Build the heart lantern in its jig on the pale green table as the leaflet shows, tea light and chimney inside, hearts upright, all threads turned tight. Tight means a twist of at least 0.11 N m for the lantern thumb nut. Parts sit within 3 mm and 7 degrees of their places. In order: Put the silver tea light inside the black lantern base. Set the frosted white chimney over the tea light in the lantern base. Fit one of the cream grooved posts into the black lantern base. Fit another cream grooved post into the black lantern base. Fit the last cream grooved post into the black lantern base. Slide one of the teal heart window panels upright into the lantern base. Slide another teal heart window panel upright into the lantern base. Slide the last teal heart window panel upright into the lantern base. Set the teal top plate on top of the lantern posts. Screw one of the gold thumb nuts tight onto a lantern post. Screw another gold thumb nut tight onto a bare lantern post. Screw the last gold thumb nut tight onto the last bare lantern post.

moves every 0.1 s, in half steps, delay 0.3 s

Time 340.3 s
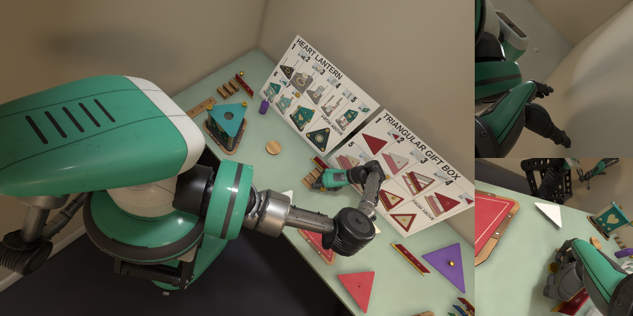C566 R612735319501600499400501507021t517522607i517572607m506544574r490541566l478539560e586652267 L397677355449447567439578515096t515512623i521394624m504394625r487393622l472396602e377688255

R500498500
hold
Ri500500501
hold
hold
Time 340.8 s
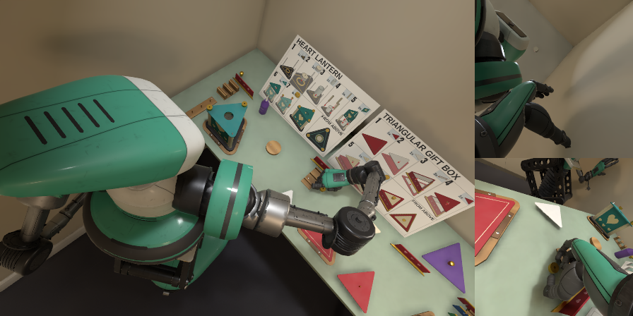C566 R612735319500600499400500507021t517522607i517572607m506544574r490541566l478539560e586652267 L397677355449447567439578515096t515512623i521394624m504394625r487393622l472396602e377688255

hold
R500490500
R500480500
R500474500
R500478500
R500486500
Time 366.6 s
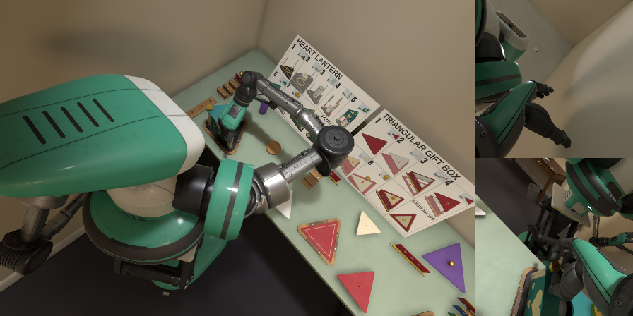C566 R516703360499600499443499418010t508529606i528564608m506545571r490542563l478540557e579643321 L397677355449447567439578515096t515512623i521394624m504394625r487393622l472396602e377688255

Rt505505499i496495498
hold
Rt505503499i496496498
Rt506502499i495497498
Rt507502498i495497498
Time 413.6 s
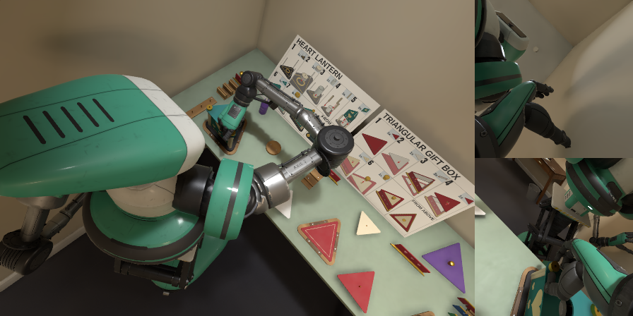C566 R516703360499600499443499418014t518527606i517568608m506544573r490541564l478539558e579643321 L397677355449447567439578515096t515512623i521394624m504394625r487393622l472396602e377688255

Rt500499499i500499499
Rt500501499i500497498m500500498r500500498l500500498
Ri501497498m500500497r500500497
Rt500503499i501496499m500500497l501500497
Rt500503499i501496499m500500497r500500497
Ri500495499m500500497r500500497l501500498
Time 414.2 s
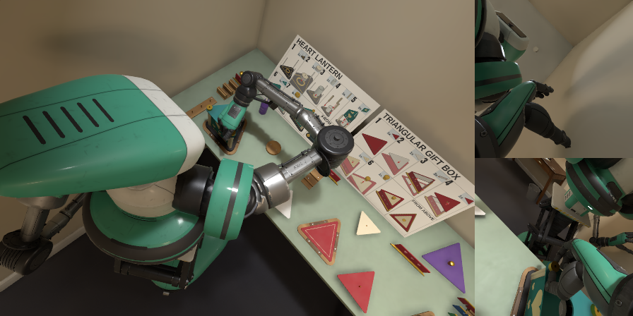C566 R516703360499600499443499418009t518530606i518564608m506544573r490541565l479539558e579643321 L397677355449447567439578515096t515512623i521394624m504394625r487393622l472396602e377688255

Rt500503499m500500497l500500498
Rm500500497r500500497l500500498
Ri501496498m500500497l500500498
Rm500500497r500501497l500501498
hold
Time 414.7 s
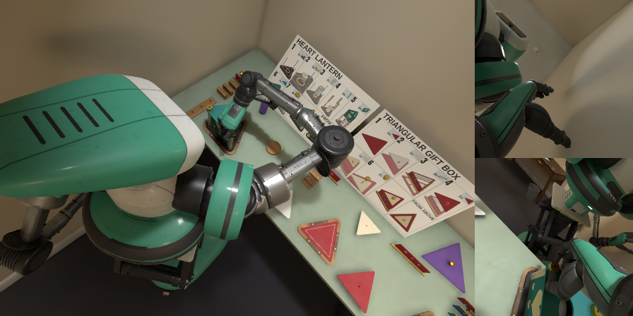C566 R516703360499600499443499418008t517530606i518563608m506544568r490540561l479539555e579643321 L397677355449447567439578515096t515512623i521394624m504394625r487393622l472396602e377688255

hold
Rm500501499r499501499l500501499
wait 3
Ri500498499m500500501r500500501l500500501
Rt500499500i500504500m500500502r500499502
Rt500497500i501505500m500500503r500499503l500499502
Rt496498500i505503500m500500503l501499502
Rt491500500i509500500m500500503r500500502l501499502
Rt488502500i511496500r500500502l501500502
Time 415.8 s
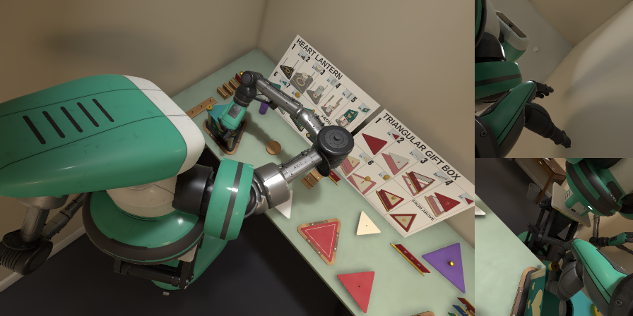C566 R516703360499600499443499418009t517530606i518564608m506545565r490542558l478541553e579643321 L397677355449447567439578515096t515512623i521394624m504394625r487393622l472396602e377688255

Rt490503500i508495500m500500502
Rt495504500i503494500
Rt501506499i498493499r500500501l500500501
Rt505508499i496493498m500500501
Rt505505499i496495498r500500501
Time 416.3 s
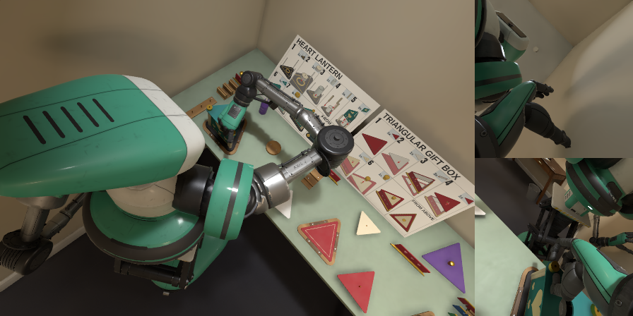C566 R516703360499600499443499418009t506530606i529564608m506545569r490541562l479540556e579643321 L397677355449447567439578515096t515512623i521394624m504394625r487393622l472396602e377688255

Rt505503499
Rt505502499i496497498r500500501
Rt506502499i496497498
Rt507502498i495497498
Rt508502498i495497498m500500501l500500501
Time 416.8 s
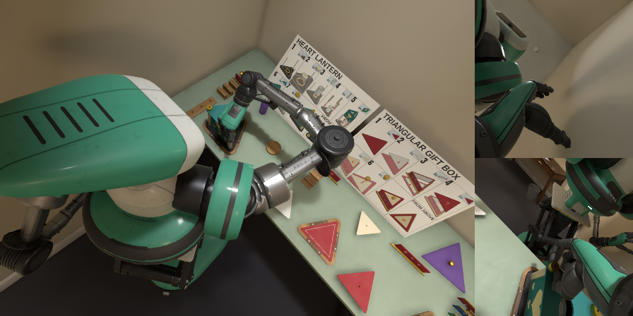C566 R516703360499600499443499418002t507535606i528560608m506545570r490541563l479540557e579643321 L397677355449447567439578515096t515512623i521394624m504394625r487393622l472396602e377688255

Rt508502498i494496498
Rt507503498
Rt506503498
Rt503498499i498500499l501500500
Rt503497499i499503499
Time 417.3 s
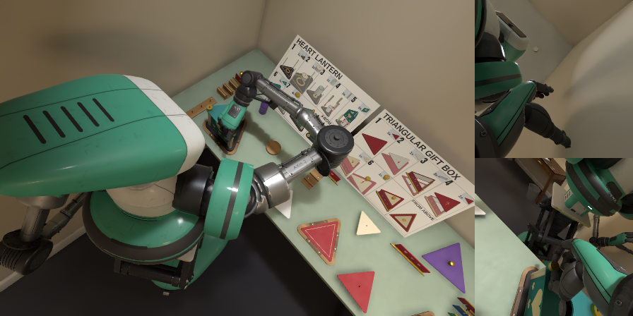C566 R516703361499600499443499418006t514533607i521564609m506545571r490541564l478540557e579643321 L397677355449447567439578515096t515512623i521394624m504394625r487393622l472396602e377688255

Rt502497499i499504499
Rt498498500i502503500
Rt492499500i507501500
Rt487501500i511498500
Rt487503500i511496500
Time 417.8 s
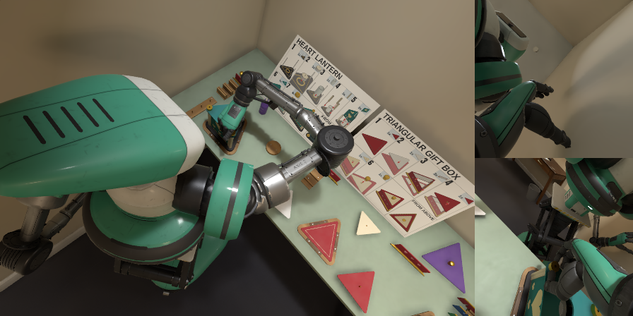C566 R516703360499600499443499418011t519529606i518566608m506545571r490541564l479540558e579643321 L397677355449447567439578515096t515512623i521394624m504394625r487393622l472396602e377688255

Rt492504500i506495500
Rt499506500i501493499
Rt504508499i497492498
Rt505507499i496493498
Rt504504499i496496499
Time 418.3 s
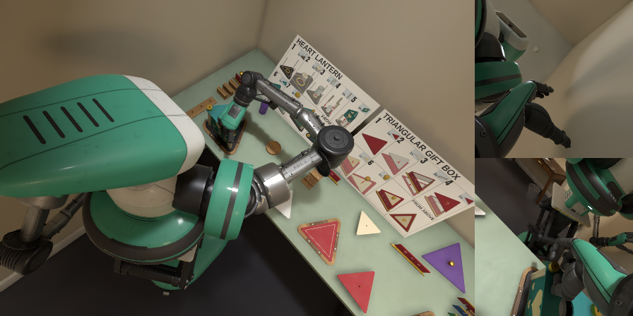C566 R516703360499600499443499418009t505530606i530564608m506545571r490541564l479540558e579643321 L397677355449447567439578515096t515512623i521394624m504394625r487393622l472396602e377688255

Rt505503499
Rt506502498i495497498
Rt507502498i495497498
Rt507502498i494497498
Rt508502498i495496498
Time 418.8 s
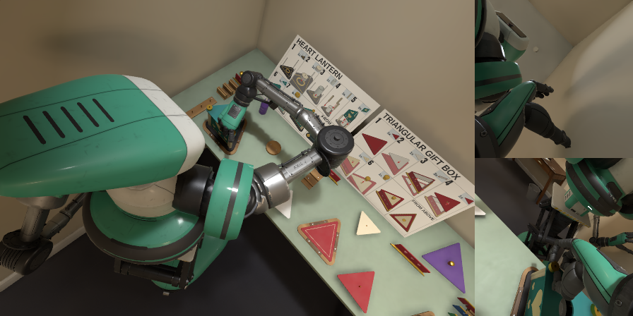C566 R516703360499600499443499418002t507535606i528560608m506545571r490541564l479540558e579643321 L397677355449447567439578515096t515512623i521394624m504394625r487393622l472396602e377688255

Rt508502497i495495497
hold
Rt505504498
Rt503498499i499501499
Rt502496500i499504500
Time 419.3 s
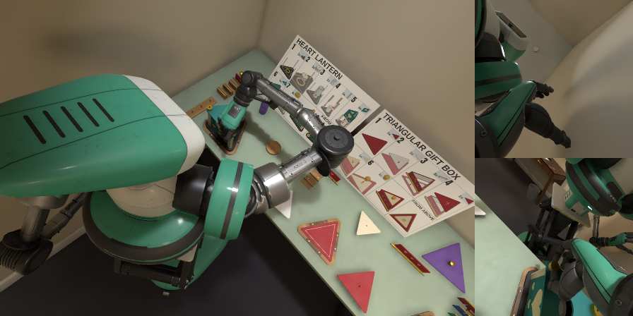C566 R516703361499600499443499418007t515532607i520564609m506545571r490541564l479540558e579643321 L397677355449447567439578515096t515512623i521394624m504394625r487393622l472396602e377688255

Rt500497500
Rt494498500i504503500
Rt489501500i510499500
Rt486503500i512496500
Rt490504500i509495500
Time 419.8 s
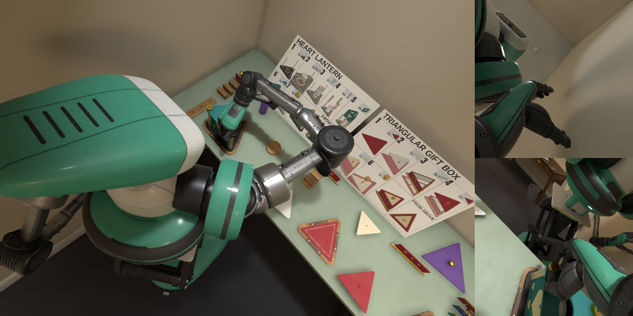C566 R516703360499600499443499418012t519528606i517567608m506545571r490541564l479540558e579643321 L397677355449447567439578515096t515512623i521394624m504394625r487393622l472396602e377688255

Rt496505499i503494499
Rt502507499i498493498
Rt505507499i496492498
Rt505505500i496495499
Rt505503499
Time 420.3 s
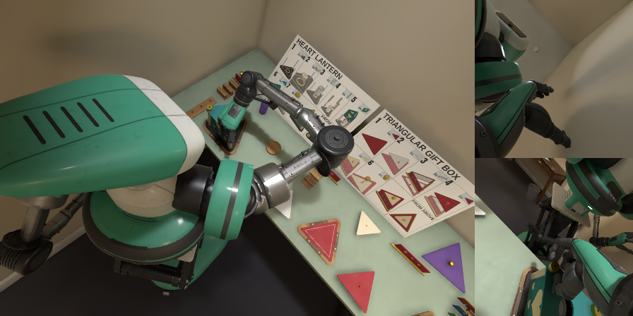C566 R516703360499600499443499418007t504532606i530563608m506545571r490541564l479540558e579643321 L397677355449447567439578515096t515512623i521394624m504394625r487393622l472396602e377688255

Rt506502498i496497498
Rt506502498i495497498
Rt507502498i494497497
Rt508502498i494497497
Rt509502498i495496497
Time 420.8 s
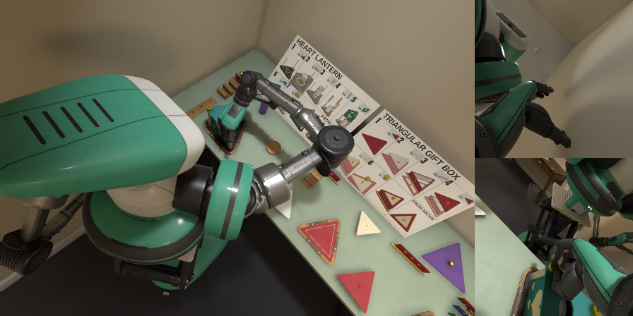C566 R516703360499600499443499418003t508534606i527560608m506545571r490541564l479540558e579643321 L397677355449447567439578515096t515512623i521394624m504394625r487393622l472396602e377688255

Ri496495498
Rt506503498
Rt503498500i498500500
Rt503497500i499504500
Rt501496500
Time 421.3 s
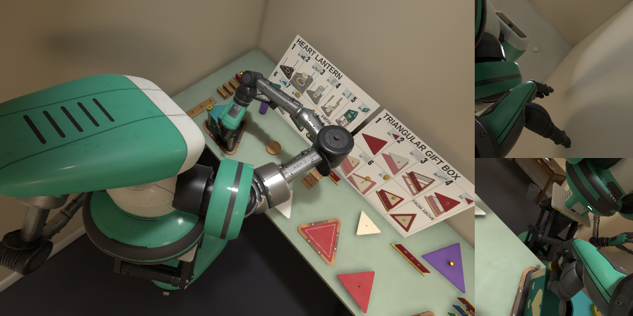C566 R516703361499600499443499418007t516532607i519564608m506545571r490541564l479540558e579643321 L397677355449447567439578515096t515512623i521394624m504394625r487393622l472396602e377688255

Rt497498499i503503499
Rt491500500i508500500
Rt487502500i512497500
Rt488503500i511495500
Rt494504500i505494500
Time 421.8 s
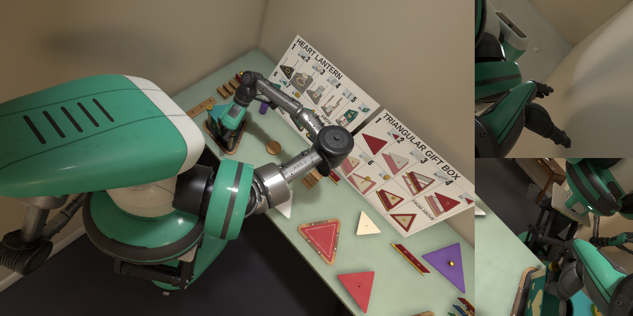C566 R516703360499600499443499418013t518528606i518567608m506545571r490541564l479540558e579643321 L397677355449447567439578515096t515512623i521394624m504394625r487393622l472396602e377688255

Rt500506499i499493499
Rt505508499i496493498
Rt506506499i496494498
hold
Rt505502499i496496498
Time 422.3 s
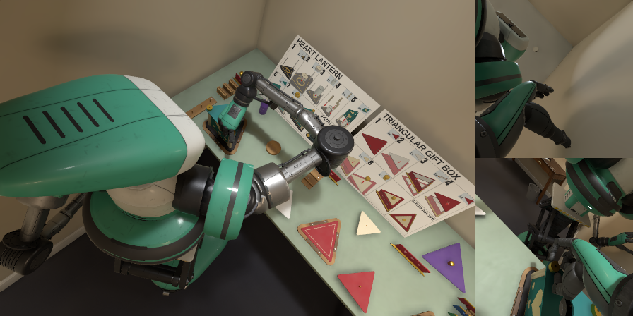C566 R516703360499600499443499418005t505533606i530561608m506545571r490541564l479540558e579643321 L397677355449447567439578515096t515512623i521394624m504394625r487393622l472396602e377688255

Rt505502499i495497498
Rt507502499i495497498
Rt507502498i495497497
Rt508502498i495496497
Rt507502498i495496497
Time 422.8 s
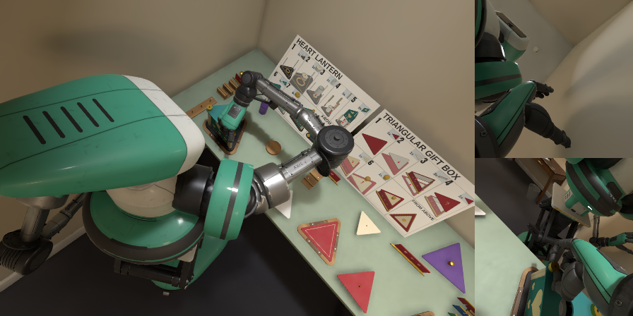C566 R516703360499600499443499418003t508534606i527561609m506545571r490541564l479540558e579643321 L397677355449447567439578515096t515512623i521394624m504394625r487393622l472396602e377688255

Rt507502498
Rt504503498
Rt503501498i499497498
Rt502498499i500502499
Rt502496500i500504500
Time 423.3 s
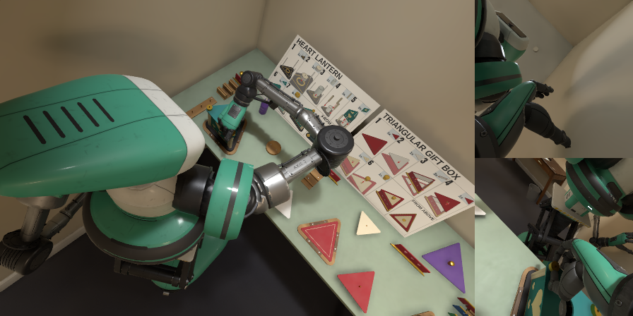C566 R516703360499600499443499418007t514533607i520564609m506545571r490541564l479540558e579643321 L397677355449447567439578515096t515512623i521394624m504394625r487393622l472396602e377688255

Ri500504500
hold
Rt501499500i499501500
hold
Rt500499500
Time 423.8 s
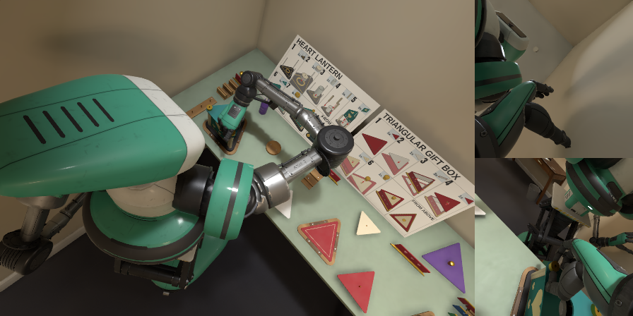C566 R516703360499600499443499418012t516529606i519567608m506545571r490541564l479540558e579643321 L397677355449447567439578515096t515512623i521394624m504394625r487393622l472396602e377688255

Rt500498501i499500500m500499502r500500501l500500501
Rm500499503r500500502
Rt500499500i499499500
R500500500501500498500r500499501l500499501
R500500497503500497500t501502500l500499501
R500500497503500497500t501505500i501495500
Ri501495500
Ri501495500
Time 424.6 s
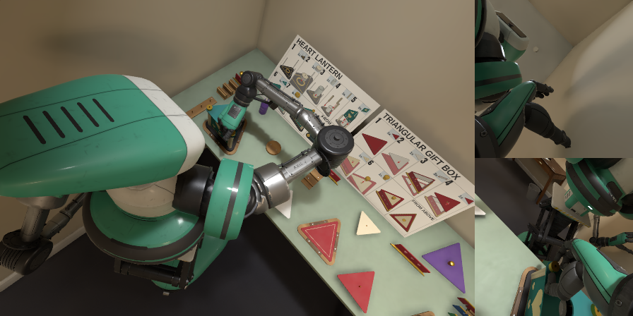C566 R516703360499600500443499418014t517526606i517567608m506544574r490541566l479540559e579643321 L397677355449447567439578515096t515512623i521394624m504394625r487393622l472396602e377688255

Rt500498499i500499499
Rt500505497i501493496m500500499r500501499l500500499
Rt501511495i502487493m500500497r500500497l501500497
Rt501516493i503484491
Rm500500497r500500497
R500498500500504500500t502516493i503483491m500500497r500500497l501501497
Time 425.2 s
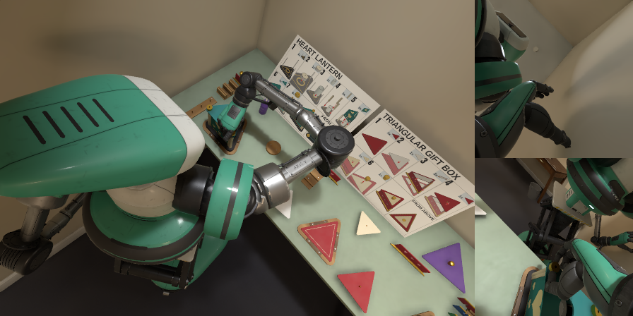C566 R516704360501600501443501418009t517530606i518563608m506544574r490540565l478539559e579643320 L397677355449447567439578515096t515512623i521394624m504394625r487393622l472396602e377688255

R501498498500508500500t501511495i502487494m500500497
R501500498500514500500t500509496i500489495m500500497r500500497
R503500500500518500500t500511495i500488494m500500497r500501497l500500498
R503500500500516500500t501513494i501486492m500500497l500500498
R500500500500512500500t503514493i503484491m500500497r500501497
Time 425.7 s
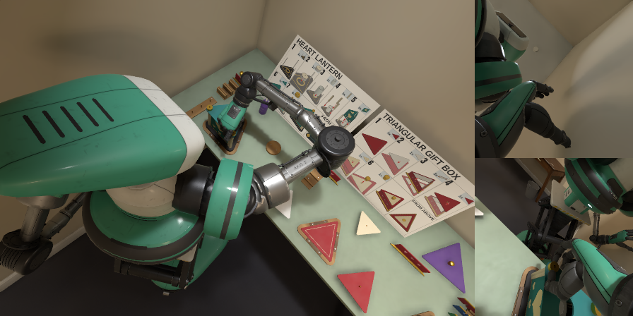C566 R516703360501600501440501420008t518530607i520563608m506544569r490540561l479540554e579643320 L397677355449447567439578515096t515512623i521394624m504394625r487393622l472396602e377688255

R500500500500508500500t503516492i503483490m500500497l500501498
R500500500500506500500m500501498
R501500498500506500500r499501499
R500500500501508498500m500501499l500501500
R502500501500512500500
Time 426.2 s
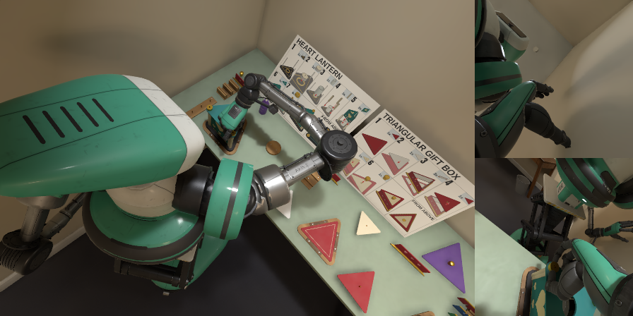C566 R516703360501600500431500427008t517530607i519563609m506544564r490541557l479540552e580643317 L397677355449447567439578515096t515512623i521394624m504394625r487393622l472396602e377688255

R502500501502516501500r500502499l500501500
R502500501502520501500
R502500501501522498500
R502500501500518500500
R500500500500512500500
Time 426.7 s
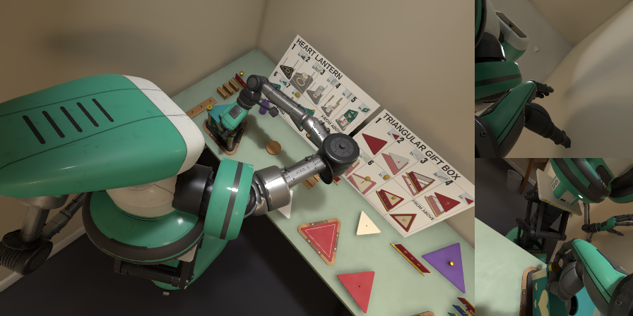C566 R516703360500600501425501434009t516530607i518563609m506545563r490543556l478542551e582644315 L397677355449447567439578515096t515512623i521394624m504394625r487393622l472396602e377688255

R500500500500508500500
R502500501500508500500
R502500501500508500500
R500500500503508500500
R502500501503510500500
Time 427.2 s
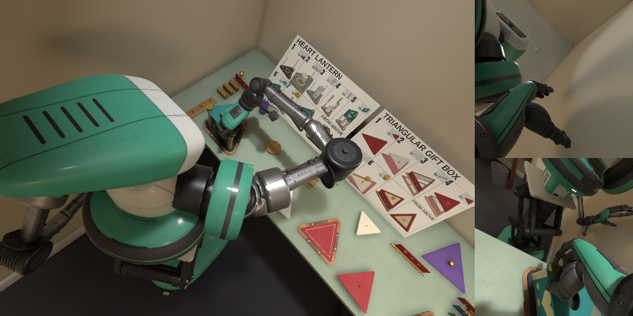C566 R516703360501600500417501444009t516530607i518563609m506545563r490543556l478542551e583644312 L397677355449447567439578515096t515512623i521394624m504394625r487393622l472396602e377688255

R502500501500516500500
R502500501500516500500e503494490
R502500501500512500500t505516491
R502500501500510500500
R502500501500508500500
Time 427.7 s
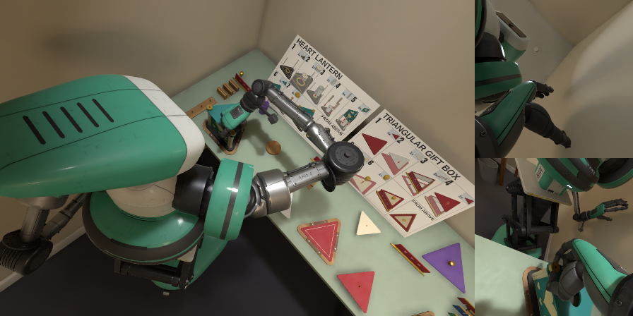C566 R516703360501600500412501452009t516530607i518563609m506545563r490543556l478542551e584644310 L397677355449447567439578515096t515512623i521394624m504394625r487393622l472396602e377688255

R502500501500508500500
R500500500500508500500
R502500501501510498500
R502500501501512498500
R502500501500512500500
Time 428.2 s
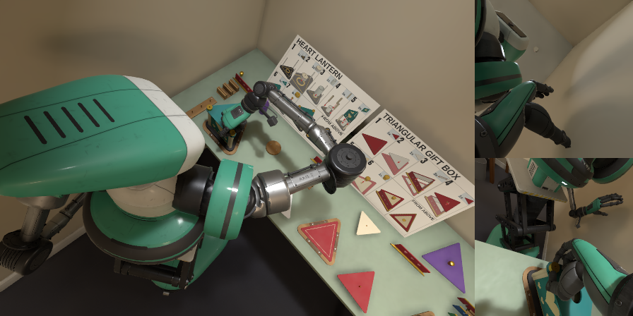C566 R516703360500600500409500458009t516530607i518563609m506545563r490543556l478542551e585644308 L397677355449447567439578515096t515512623i521394624m504394625r487393622l472396602e377688255

hold
R502500501500504500500
R502500501501504498500
hold
R502500501500504500500
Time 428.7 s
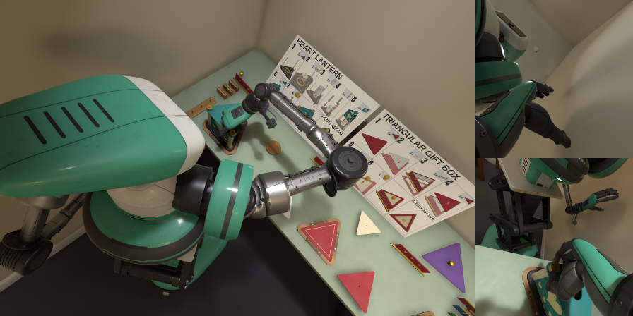C566 R516703360500600500406500465009t516530607i518563609m506545563r490543556l478542551e585644306 L397677355449447567439578515096t515512623i521394624m504394625r487393622l472396602e377688255

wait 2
Rt504511495i502488494
Rt501503499i500497499
Rt500499500i500501500
Rt500498500
Rt500497501i500502500
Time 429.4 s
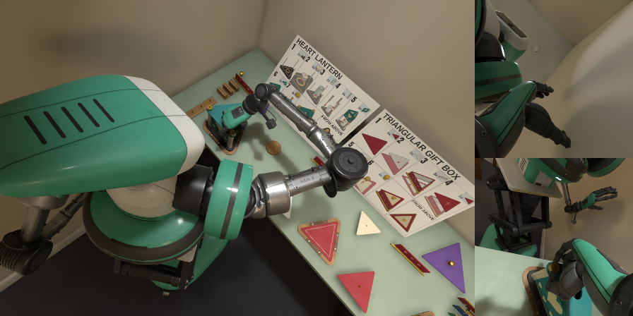C566 R516703360500600500406501466009t516530607i518563609m506545563r490543556l478542551e585644305 L397677355449447567439578515096t515512623i521394624m504394625r487393622l472396602e377688255

Rt500497501i500502500
Rt500496500i499506499m500499503r500499502l500499501
Rm500499507r500496504l501498505
Ri499503499m500498507r500499505l500499503
R500500497m500499507r500499503l501499506
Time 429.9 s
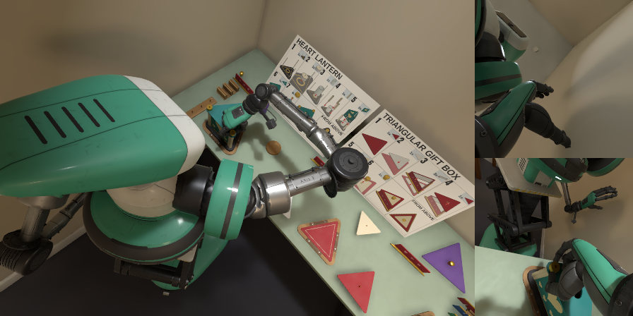C566 R516703361501600500406501467013t516527607i518566609m506545563r490543556l478542551e585644305 L397677355449447567439578515096t515512623i521394624m504394625r487393622l472396602e377688255

Ri500499500m500500505r500501504l500499504
Ri500499500
Rm500501502r500501503l500499502
Rr500500502
Rl501500501
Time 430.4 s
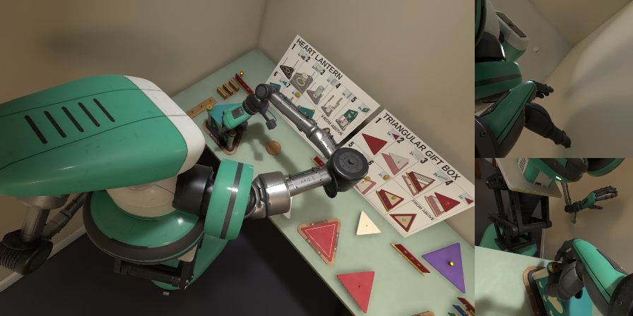C566 R516703360501600500406501467017t517524607i517570608m506543572r490541561l478540557e585644305 L397677355449447567439578515096t515512623i521394624m504394625r487393622l472396602e377688255

R500492500r500499501
R500472500502502501500r500499501
R500448500506508502500
R500428497516520505500r500499501
R499418494525534510500
R501414493531542513500
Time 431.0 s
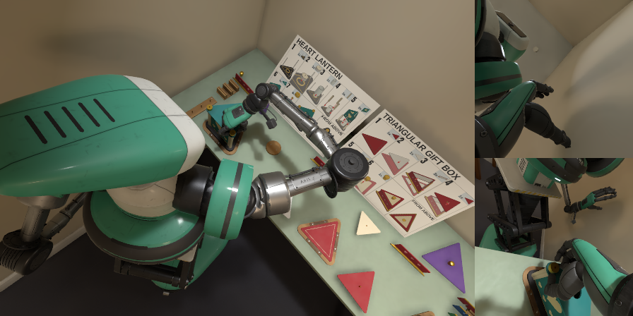C566 R516701360500600501405501467017t517524607i517569608m506544574r490541565l479539559e586644304 L397677355449447567439578515096t515512623i521394624m504394625r487393622l472396602e377688255

R501416493534542509500
R499418494533542507500
R498424496531540507500
R497440497525532505500
R498460499516520503500
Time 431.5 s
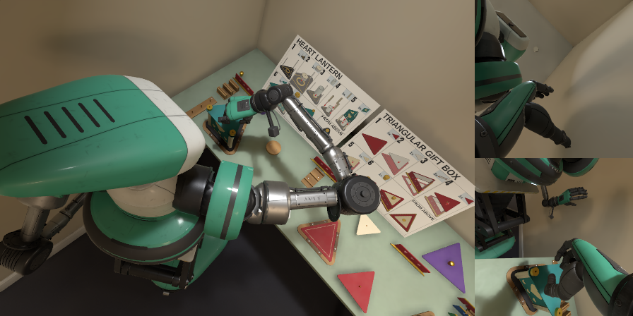C566 R516681360497597523400498495017t517524607i517569608m506544574r490540566l479539559e588643285 L397677355449446567439578515096t515512623i521394624m504394625r487393622l472396602e377688255

R500480500507510501500
hold
R500500500
hold
hold
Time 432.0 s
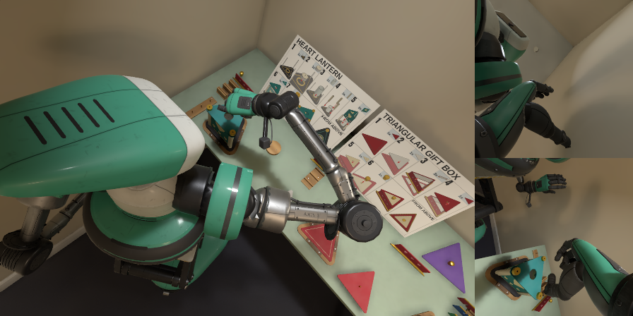C566 R516667360501591541402493518017t517524607i517569608m506544574r490540566l479539559e588645274 L397677355449446567439578515096t515512623i521394624m504394625r487393622l472396602e377688255

hold
hold
hold
hold
hold
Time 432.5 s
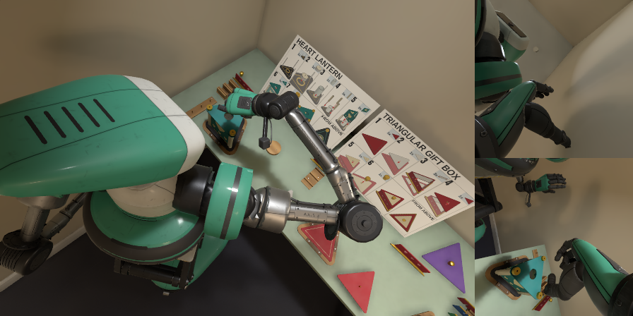C566 R516667360501591541402493519017t517524607i517569608m506544574r490540566l479539559e588645274 L397677355449447567439578515096t515512623i521394624m504394625r487393622l472396602e377688255

hold
hold
hold
hold
hold
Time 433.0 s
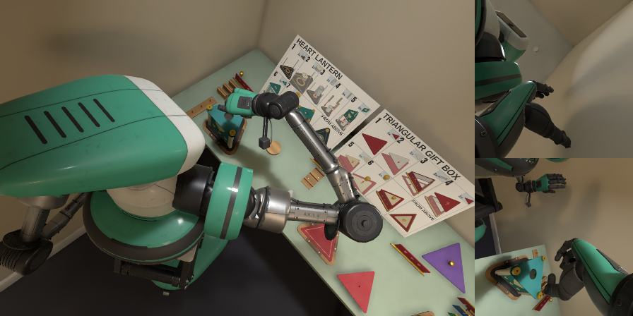C566 R516667360501591541402493519017t517524607i517569608m506544574r490540566l479539559e588645274 L397677355449447567439578515096t515512623i521394624m504394625r487393622l472396602e377688255

done
